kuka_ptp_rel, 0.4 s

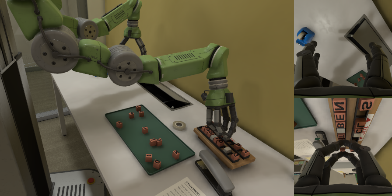R joints -7 17 43 39 12 -117 31, 620 -245 90, 9 -45 -89, 98 20 0, 0, tips 18 -4 145, 18 5 146, -18 4 146, -18 -5 146. L joints 34 -21 83 53 115 154 -129, 410 421 161, 0 0 -100, 86 -50 0, 126, tips 18 74 147, 18 -74 147, -18 -74 147, -18 74 147. Torso joints 686. Base. Camera 233 -716 504, 21 85 -48, 98 -21 6

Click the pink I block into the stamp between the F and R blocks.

R: PTP_REL {A1 -0.27, A2 -3.22, A3 2.29, A4 1.59, A5 0.45, A6 -1.89, A7 1.71}
R: SET_thumb({thumb_x -0.7, thumb_y -10.2, thumb_z 7.5})
R: SET_index({index_x 0.0, index_y 11.1, index_z 12.1})
R: SET_middle({middle_x 0.0, middle_y 11.4, middle_z 12.5})
R: SET_ring({ring_x 0.0, ring_y -12.2, ring_z 12.5})
L: PTP_REL {A1 -0.04, A2 0.06, A3 -0.09, A4 0.00, A5 0.03, A6 -0.05, A7 0.07}
